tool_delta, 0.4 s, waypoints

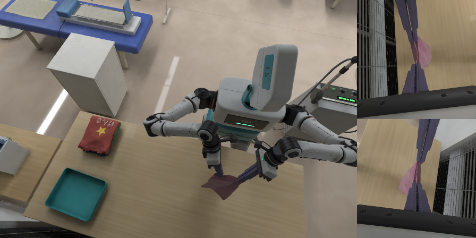R 206 904 196, 31 85 -41, -19 -37 -91, 3. L 299 905 175, -44 86 -26, 18 37 91, 2. Base. Camera 2100, 2 89 46, 100 -2 0

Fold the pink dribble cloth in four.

R500500500500500500497 L500500500500500500498
